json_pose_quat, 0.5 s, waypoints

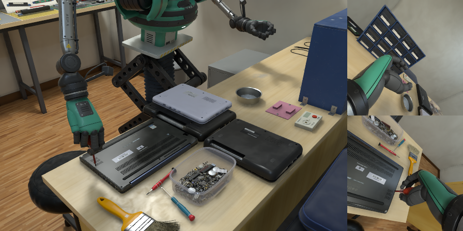R 208 -650 90, -20 -3 -98, 92 -34 -17, 10, tips 16 32 124, 24 58 125, 6 56 125, -10 43 56, -22 42 51. L 363 212 207, 37 -93 -2, -93 -36 -3, 42, tips 15 -18 124, 23 -75 126, 6 -75 125, -10 -40 66, -21 -39 60. Base. Camera 765 -1092 584, -47 72 -51, 84 54 -2
{"right": {"position": [0.208, -0.650, 0.090], "rotation": [0.043, -0.814, -0.572, 0.091], "gripper": 0.010, "thumb": [0.016, 0.032, 0.124], "index": [0.024, 0.058, 0.125], "middle": [0.006, 0.056, 0.125], "ring": [-0.010, 0.043, 0.056], "little": [-0.022, 0.042, 0.051]}, "left": {"position": [0.363, 0.212, 0.207], "rotation": [0.385, 0.584, -0.412, 0.585], "gripper": 0.042, "thumb": [0.015, -0.018, 0.124], "index": [0.023, -0.075, 0.126], "middle": [0.006, -0.075, 0.125], "ring": [-0.010, -0.040, 0.066], "little": [-0.021, -0.039, 0.060]}, "base": [0.000, 0.000, 0.000]}

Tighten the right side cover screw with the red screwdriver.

{"right": {"position": [0.209, -0.649, 0.099], "rotation": [0.008, -0.567, -0.817, 0.099], "gripper": 0.001, "thumb": [0.019, 0.048, 0.119], "index": [0.023, 0.049, 0.122], "middle": [0.006, 0.052, 0.123], "ring": [-0.010, 0.044, 0.056], "little": [-0.021, 0.042, 0.050]}, "left": {"position": [0.363, 0.211, 0.207], "thumb": [0.015, -0.018, 0.125], "ring": [-0.010, -0.041, 0.066]}}
